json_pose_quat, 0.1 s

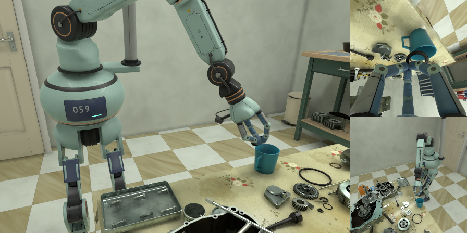R 441 504 131, 33 44 -84, -29 89 35, 1, tips 0 -9 143, 8 3 143, -8 2 144. Camera 988 -1 474, -87 34 -36, 36 93 0
{"arm": {"position": [0.441, 0.504, 0.131], "rotation": [0.197, -0.107, 0.952, 0.207], "gripper": 0.001, "thumb": [0.000, -0.009, 0.143], "index": [0.008, 0.003, 0.143], "middle": [-0.008, 0.002, 0.144]}}

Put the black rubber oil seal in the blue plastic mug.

{"arm": {"position": [0.440, 0.522, 0.131], "rotation": [0.211, -0.126, 0.945, 0.216], "gripper": 0.000, "thumb": [0.000, -0.001, 0.138], "index": [-0.006, -0.003, 0.135], "middle": [0.007, -0.004, 0.135]}}
